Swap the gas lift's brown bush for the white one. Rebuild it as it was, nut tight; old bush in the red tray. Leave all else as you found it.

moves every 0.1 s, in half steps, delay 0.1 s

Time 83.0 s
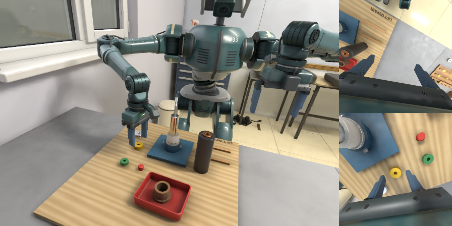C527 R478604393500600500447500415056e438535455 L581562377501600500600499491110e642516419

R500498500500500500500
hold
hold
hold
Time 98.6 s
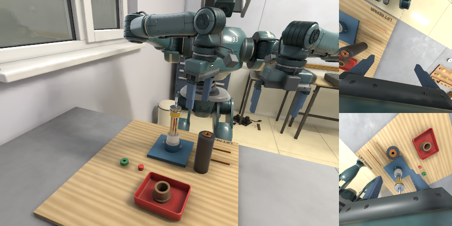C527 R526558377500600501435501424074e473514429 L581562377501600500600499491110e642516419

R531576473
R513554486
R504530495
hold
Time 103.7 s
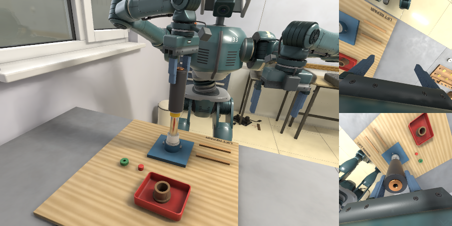C527 R509545392500600500435500424049e456503443 L581562377501600500600499491110e642516419

hold
hold
R500518500
R500544500
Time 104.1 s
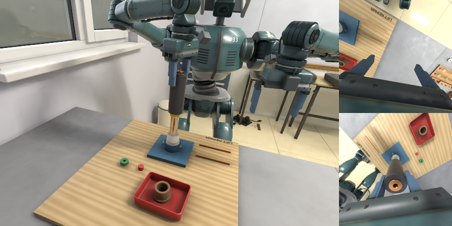C527 R509547392500600500435500424049e455504443 L581562377501600500600499491110e642516419

R498570501
R498578501
R501568502e492524497
R500548500e496514497
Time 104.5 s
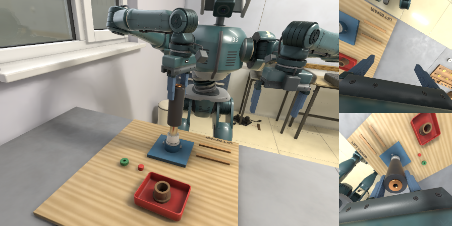C527 R509560392500600500435500424049e453510442 L581562377501600500600499491110e642516419

R500532500e497510499
R500524500
R501512502
R501502502
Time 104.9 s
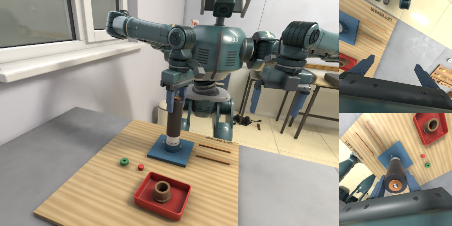C527 R509569392500600500435500424049e453512442 L581562377501600500600499491110e642516419

hold
hold
R500512500
R500526500
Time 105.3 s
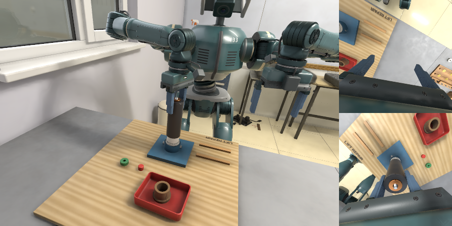C527 R509570392500600500435500424049e453513442 L581562377501600500600499492110e642516419

R498528501
R500516500
R501506502
hold
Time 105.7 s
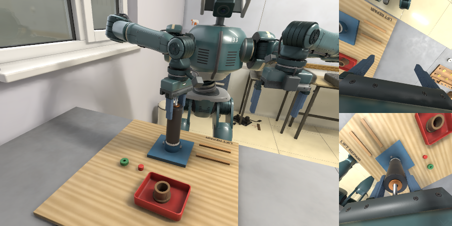C527 R509575392500600500435500424049e453515441 L581562377501600500600499491110e642516419

hold
R500504500500500500516
hold
hold
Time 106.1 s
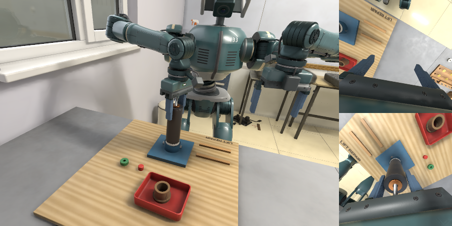C527 R509576392500600500435500424057e452515441 L581562377501600500600499491110e642516419

hold
hold
hold
R500478500
R500454500
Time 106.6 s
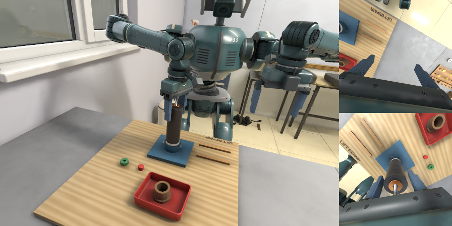C527 R509576392500600500435500424065e452515441 L581562377501600500600499491110e642516419

R502424499
R500410500500500500487
R497422499500496500500
R491448496500490500500
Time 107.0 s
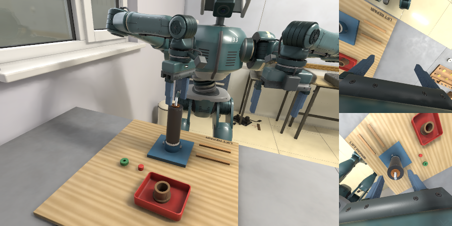C527 R509560392500600500435500424060e453510442 L581562377501600500600499491110e642516419

R473470482500480500500
R453484474500470500500e492498506
R441500467500464500500e488504508
R438512467500462500500
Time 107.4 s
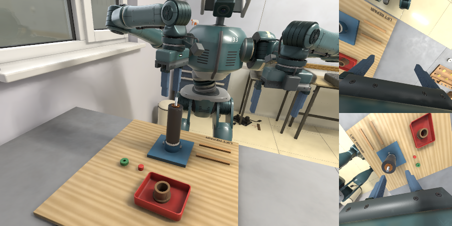C527 R502554388500600500449500414052e453508444 L581562377501600500600499491110e642516419

R441524467501462502500
R443530468501462502500
R444536470500460500500
R447542471500460500500
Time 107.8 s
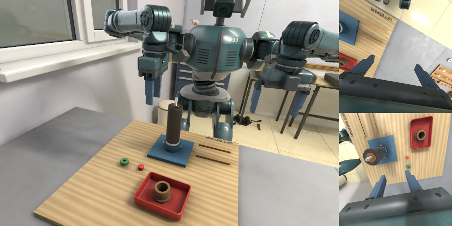C527 R490559381500600500475500403052e450511444 L581562377501600500600499491110e642516419

R452546473500462500500
R456550475500462500500
R460556478498460501500
R463560481498460501500
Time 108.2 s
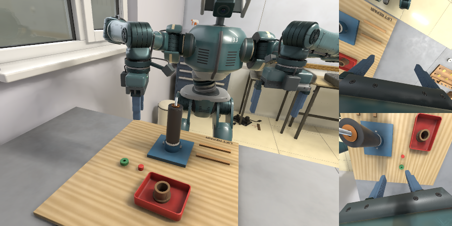C527 R479570375500600500507500400052e449519444 L581562377501600500600499491110e642516419

R469562482500462500500
R472564485500462500500
R478568489500460500500
R482570491500460500500
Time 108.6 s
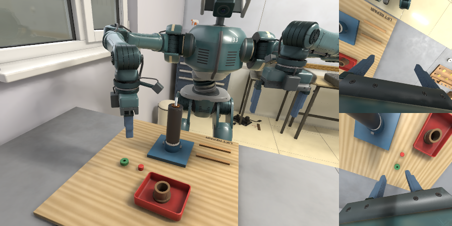C527 R474582372500600500532500405052e449524443 L581562377501600500600499491110e642516419

R487570493500462500500
R488570495500462500500
R491564496498466501500
R496556497498470501500
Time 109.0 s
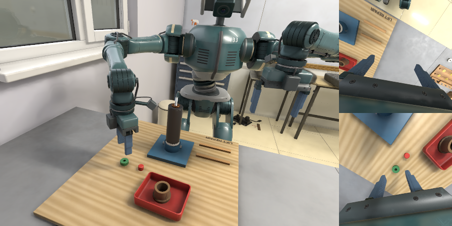C527 R471597370500600501557500418052e449531442 L581562377501600500600499491110e642516419

R500538500500478500500
R500522500500488500500
R500510500
R500504500500498500500
